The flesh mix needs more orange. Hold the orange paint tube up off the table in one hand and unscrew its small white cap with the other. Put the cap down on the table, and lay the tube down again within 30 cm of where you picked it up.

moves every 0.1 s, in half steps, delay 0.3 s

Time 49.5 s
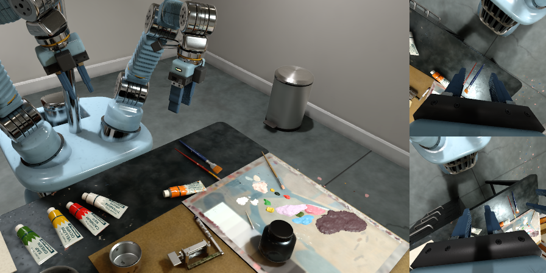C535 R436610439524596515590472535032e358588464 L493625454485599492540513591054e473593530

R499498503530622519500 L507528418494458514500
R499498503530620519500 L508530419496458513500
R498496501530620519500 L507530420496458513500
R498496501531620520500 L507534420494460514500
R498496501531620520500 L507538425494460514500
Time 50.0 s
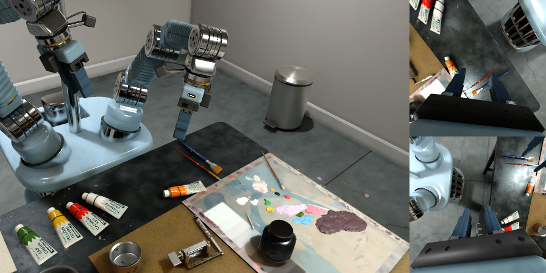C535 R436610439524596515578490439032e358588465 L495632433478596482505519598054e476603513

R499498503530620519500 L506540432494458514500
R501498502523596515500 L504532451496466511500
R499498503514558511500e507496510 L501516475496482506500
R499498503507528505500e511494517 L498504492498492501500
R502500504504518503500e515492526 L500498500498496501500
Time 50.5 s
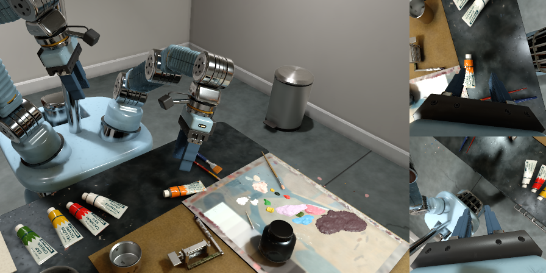C535 R435610439524596515491518402032e358587466 L497641415475592471469521593054e478616499

R501498502504516503500e517492529 L500498500
R501498502504516503500e521490532 L500500500498498501500
R498496501504516503500e522490534
R496496502503516501500e522492534 L498498501498496501500
R498496501504516503500e523494533 L500500500
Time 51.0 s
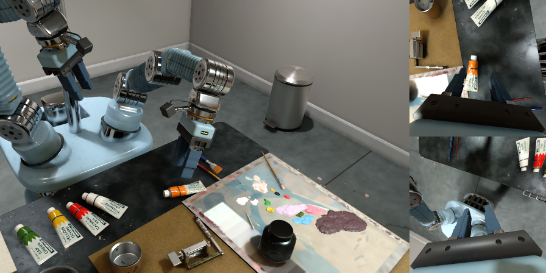C535 R436610439524596516467523408032e361586470 L497643413475591469463521590054e478617499

R498496501504516503500e524494530 L500500500500496500500
R498496501504516503500e526494529 L500500500500496500500
R498498501502516504500e528496528 L499500498
R498498501502516504500e528498528 L499500498499498503500
R498498501504516503500e530500528 L500500500499496503500
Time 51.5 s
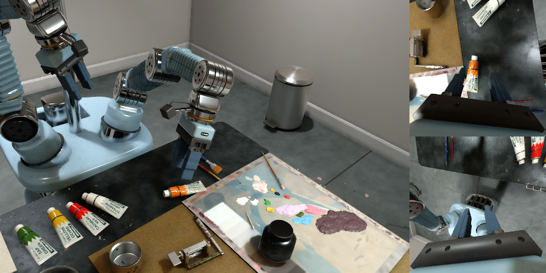C535 R436610439524596516455526414032e365584478 L497644412475591467460521589054e478616500

R498496501504514503500e531500525 L500498500
R499496503503512501500e526500520 L498498501
hold
hold
R498498501
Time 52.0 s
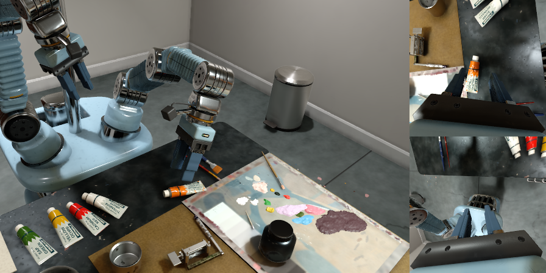C535 R435609439524596516444527421032e371583485 L497644412475591466458521588054e478615500

hold
hold
hold
R499496503
R497494504 L499494503
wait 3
L496500493500498500497
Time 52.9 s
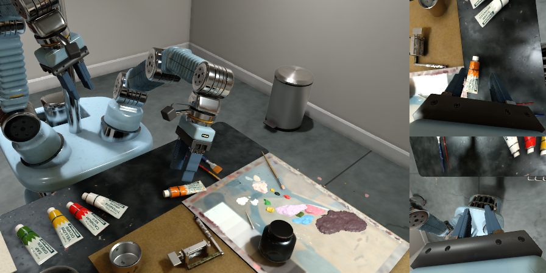C535 R436609439524596515443527423032e373583486 L497644412475591466458521588054e478615500

L494504488500500500496
L493516481500500500500
L493526481500500500497
L494532483
L494532488500500500497
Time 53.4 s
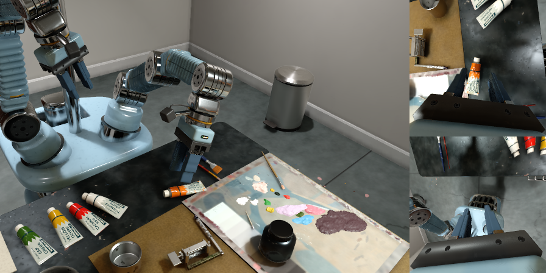C535 R435609439524596515443527423032e372583486 L496645410475591467457521588050e478617498

L496524493
L497514495500500500497
L497506499
L498500501500500500497
hold
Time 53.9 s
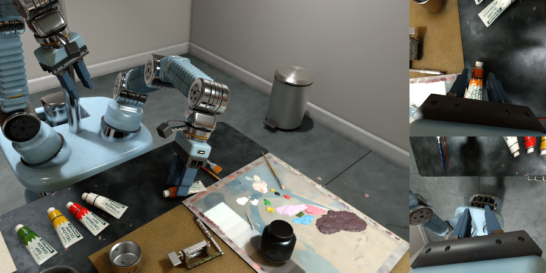C535 R435609439524596515443527423032e372583486 L495652406475591467457520588041e478619497

L499496503498500501497
hold
L501496502500500500497
hold
L498498501500500500497
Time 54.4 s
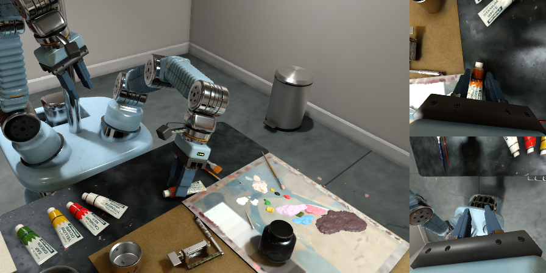C535 R435609439524596515443527423032e372583486 L495653406475591467457520588035e478619497

hold
R501498502 L497494504499500498497
R515504495505502493500 L498480505497500499500
R534510487512502483500 L497462513493498504500
R558518477517500476500 L494442523482492509500
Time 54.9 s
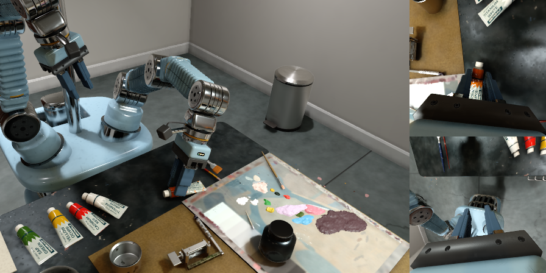C535 R435609439524596515443527423032e372583486 L495653406474591466457520588030e478619497

R575524475519500470500 L492428538473488514500
R585528473519500468500 L491426554467486515500
R589530473519502468500 L491434565466486517500
R588532475519502468500 L492454576468486516500
R590536479519502468500 L492472585468486516500
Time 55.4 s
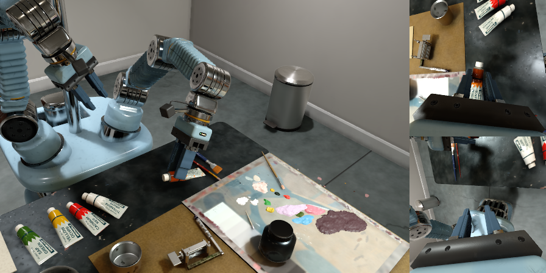C535 R447613435539588526448544427032e377585482 L494642411472584454451529582028e479609507

R591538485520500465500 L491492588468486516500
R589536490520500465500 L492504581468488516500
R585538499519502468500 L496510563473488514500
R575536507519502470500 L499510541479490511500
R556530512513502478500e528514493 L497506521488494506500
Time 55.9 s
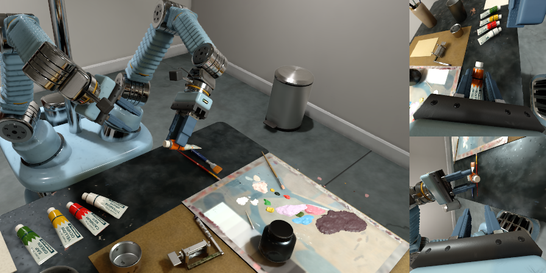C535 R469622430560570539463568437032e387589473 L492634429469563429437542565028e478592541

R537520510508500485500
R518508509
hold
hold
hold
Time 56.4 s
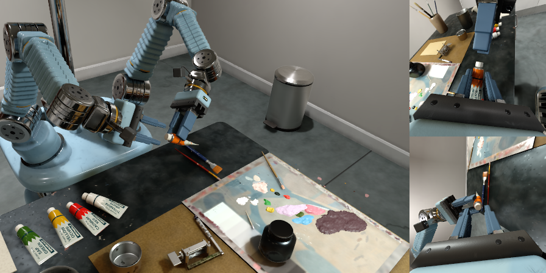C535 R483630431571553546476580445032e394592469 L492636437470551420431546555028e476590555

hold
hold
L497496499
R497496499
L497496499
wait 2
R503502505507506505500
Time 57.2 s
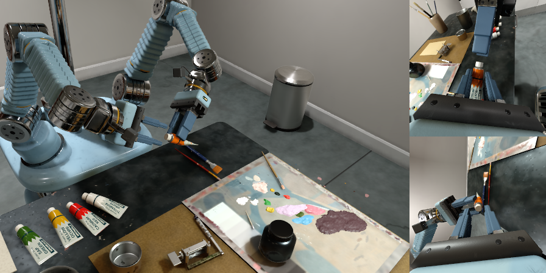C535 R484630431572553546476580445032e395593469 L492636436469551420431546556028e476590555

R508508507513510509500 L498496501
R514512511520514512500
R517512512523516515500
R514508511522516513500
R509504509517514512500
R502500504510508506500
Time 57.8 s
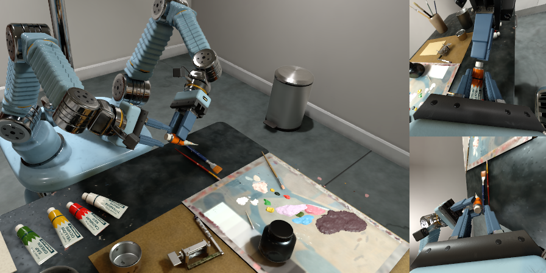C535 R485632432571553546468583455032e396593470 L492636436469551420431546556028e476590555

hold
hold
R498496501500500500480
hold
hold
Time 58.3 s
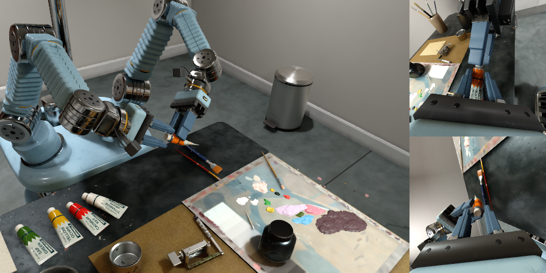C535 R487633433571553546459585467032e397593470 L492636436469551420431546556028e476590555

R498498501
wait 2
R498498501468476481500 L498496501500502500500
R498496501436452458500 L498496501503502501500
R498496501416438444500e494498492 L498496501505504504500
R498496501413436443500 L498496501507506505500
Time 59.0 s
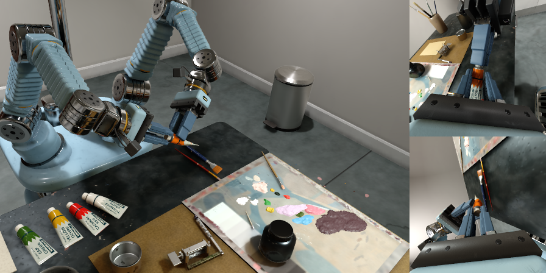C535 R487633434571553546459585467015e397593470 L492636436469551420431546556028e476590555

R498498501410434443500 L498498501510506506500
R498496501409432441500 L497496499510508506500
R497496499409432441500 L497496499510508506500
R498496501410434443500e494500492 L498496501510508506500
R498496501409434441500 L498496501512508505500
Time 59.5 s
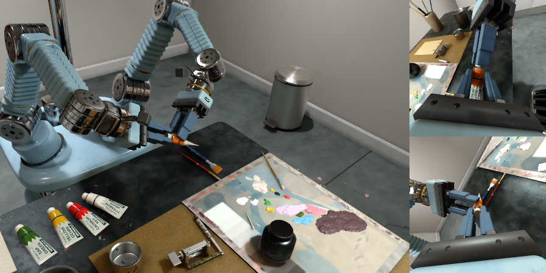C535 R487633434571553546517551416015e395593468 L492636436465554423432541560028e478590553

R498496501409434441500 L498498501513508507500
R498496501410432443500 L497498499511508508500
R498496501410432443500 L498498501511508508500
R498496501410434443500e495502491 L498496501510508506500
R498496501412434442500 L498498501512508505500
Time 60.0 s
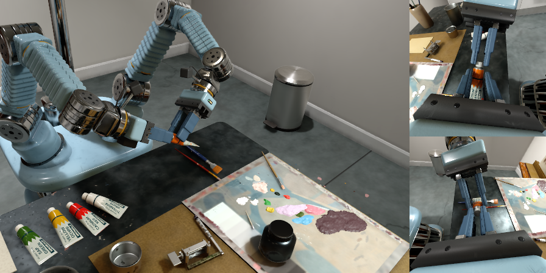C535 R487633433572553546567466434015e392592466 L492636436457559431434532568028e480592547

R498496501410434443500 L498498501511508508500
R497496499409432441500 L498498501511508508500
R496496500409432441500 L498496501511508508500
R496496500410434443500e495502489 L498496501512508505500
R498496501410434443500 L498498501512508505500
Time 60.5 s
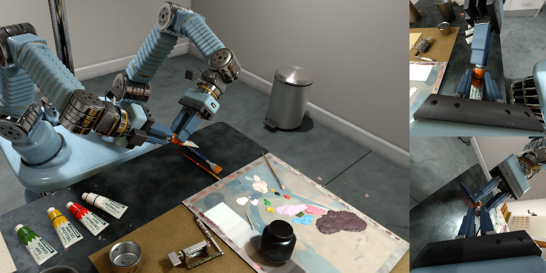C535 R487633433571553546551416518015e390593463 L492636436449562440438521575028e483595541

R498496501410434443500 L498498501510508506500
R497496499409432441500 L498496501511508508500
R497496499409432441500 L498496501511508508500
R497496499410434443500e495502491 L498498501512508505500
R498496501410434443500 L498498501510508506500
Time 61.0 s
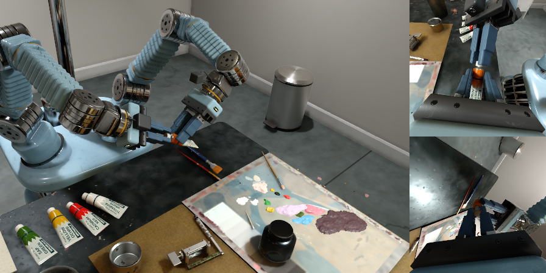C535 R487633433571553546484449584015e387593461 L492636436441564450442510581028e485598535

R498496501410434443500 L498498501510508506500
R498496501409432441500 L500496500511508508500
R497496499409434441500 L498496501510508506500
R496496500416436444500 L498496501509506504500
R496496502434452458500e499502494 L499498503506504504500
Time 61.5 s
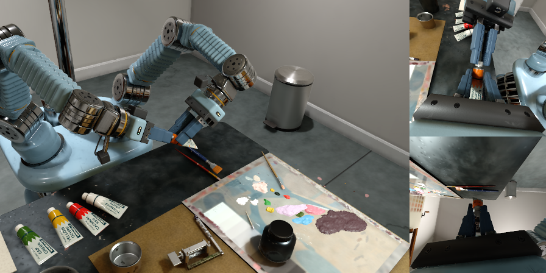C535 R487633433571553546433533566015e385593458 L492636436434564460447499585028e488602528

R498496501460470473500
R499498503473480482500
R498498501478482487500
R498498501478484487500
R501500502479484486500e484510472 L498496501
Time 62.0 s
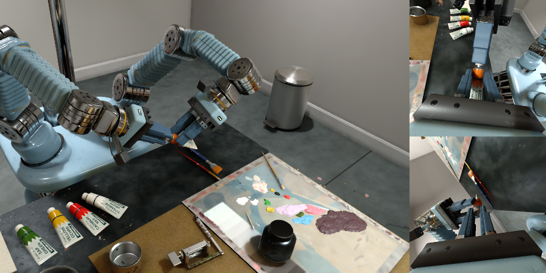C535 R487633433571553546439579503015e383594457 L492636436430563467451492587028e489606523

R499500503479484486500e467520447
R497496499479484486500e458528436 L497496499503502501500
R495490498486490489500
R495488498
hold
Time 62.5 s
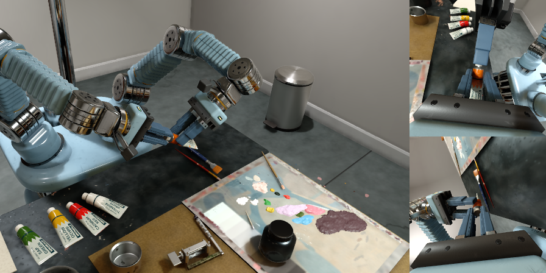C535 R487633433571553546452585477015e379595452 L492636436430563467451492587028e489605523

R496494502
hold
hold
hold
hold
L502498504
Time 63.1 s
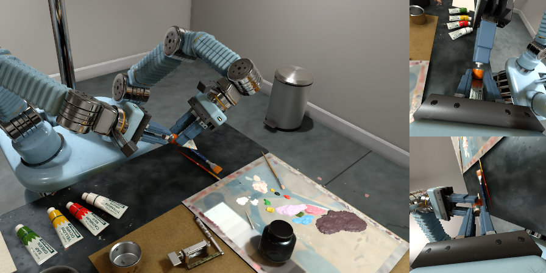C535 R486632433571553546457585470015e375597447 L491636436429563468452490587028e490606522

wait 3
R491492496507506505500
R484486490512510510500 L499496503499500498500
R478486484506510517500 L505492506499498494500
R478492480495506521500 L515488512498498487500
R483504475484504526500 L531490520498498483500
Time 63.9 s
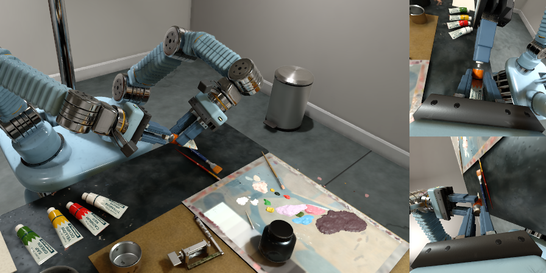C535 R486632433571553546456585472015e375597447 L492636436429563468452490587028e490606522

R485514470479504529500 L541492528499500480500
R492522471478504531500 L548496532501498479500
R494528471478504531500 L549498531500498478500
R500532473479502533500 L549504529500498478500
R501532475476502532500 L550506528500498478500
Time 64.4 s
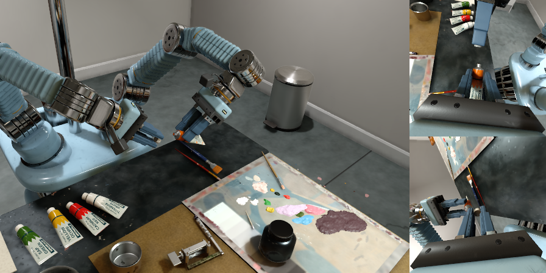C535 R481632427563567539440574471016e378597449 L497635440436570467451496587028e489604525

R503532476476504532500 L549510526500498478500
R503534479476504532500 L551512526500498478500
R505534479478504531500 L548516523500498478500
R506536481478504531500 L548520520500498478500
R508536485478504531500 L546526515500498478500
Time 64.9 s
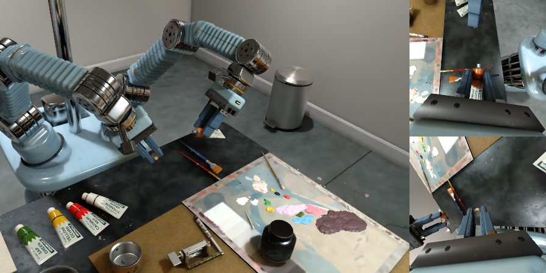C535 R481639421545585525424552462016e389599450 L508636446449579466449504586028e489602529

R508536485478504531500 L544532511500498478500
R509534487478502531500 L537538506500498478500
R508528489481502528500 L530540501500498478500
R508522494487502518500 L520532494501498484500
R504514495493502508513 L511522495
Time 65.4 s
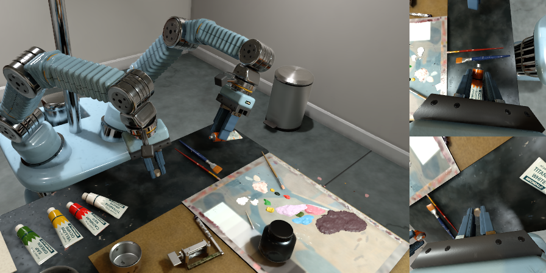C535 R483649416519598506411520458015e403605452 L521643450466587465450515585028e489601532

L504514495501500497500
L501510497499500498500
L499506498
L499504498500500500512
hold
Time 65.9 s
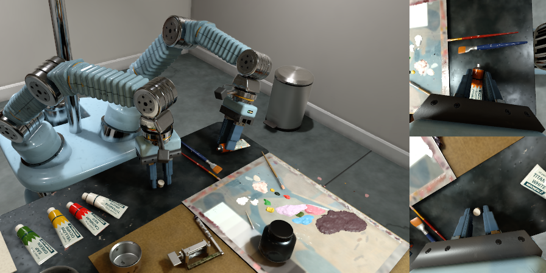C535 R485654414505600496409503458028e412610454 L526651450476591465451520585028e488601532

hold
hold
hold
hold
hold
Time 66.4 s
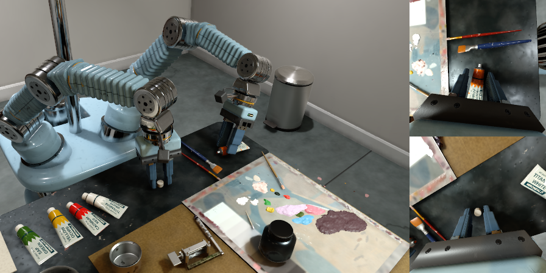C535 R485654414505600496409503458028e412610454 L526652449476591465451520585040e489601532

hold
R497498499
hold
hold
hold
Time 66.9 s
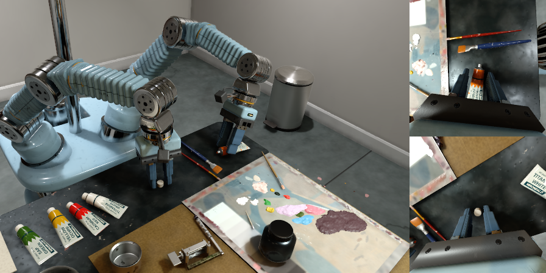C535 R485654414506600496409503458028e412610454 L526652449476591465451520585040e489601532

hold
hold
R496494500 L498494501499500498500
R496482500498500496500 L500482504496500497500
R495464503496500493500 L500464509493500495500
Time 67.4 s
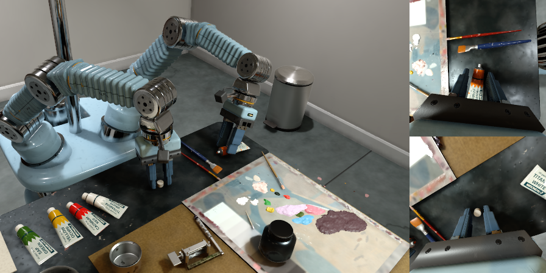C535 R485655414506600496409503458028e412610454 L526652449476591465451520585040e489601532

R490438507495500489500 L500438518489500492500
R485420510492500488500 L497420524488500490500
R478420514492500488500 L491422531491500491500
R475438517493500490500 L489442530492500493500
R480466510 L490468521
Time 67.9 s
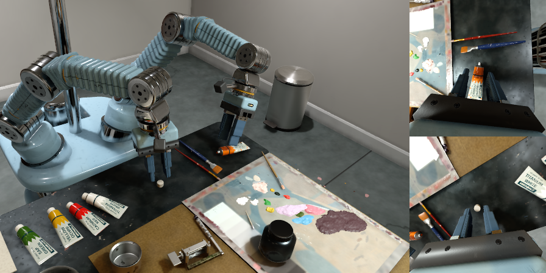C535 R484647414510599493410506458028e410608455 L527645452480590460452526584040e487599535

hold
hold
R498498501
hold
hold
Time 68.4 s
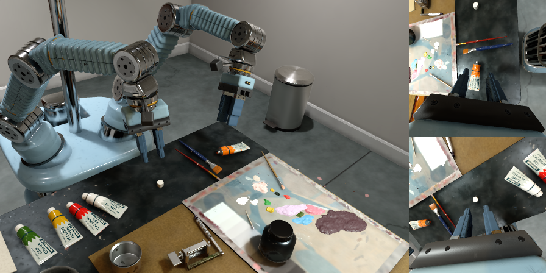C535 R480637416515598489410509457028e403601458 L525635456483588456453532582040e483595542

L498496501
hold
hold
hold
hold
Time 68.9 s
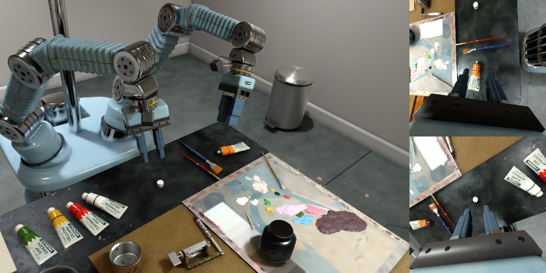C535 R480637416515598489410509457028e403601458 L525635456483588456453532582040e483595542

hold
hold
hold
hold
hold
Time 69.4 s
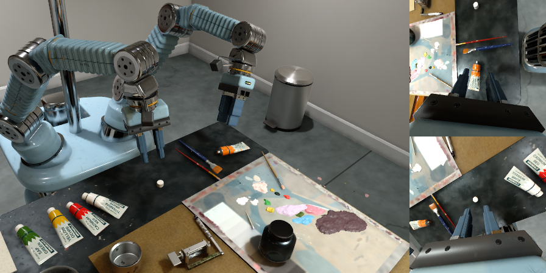C535 R480637416515598489410509457028e403601458 L525635456483588456453532582040e483595542

done
